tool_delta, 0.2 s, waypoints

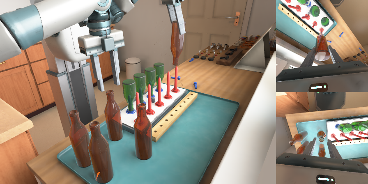R -111 266 569, 2 100 2, 78 -3 62, 50. L 176 157 875, 28 96 4, -22 2 97, 58. Base. Camera 498, -2 47 88, 100 5 0

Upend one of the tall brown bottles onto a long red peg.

R500497503503500500500 L499502500498498501490 B500500500
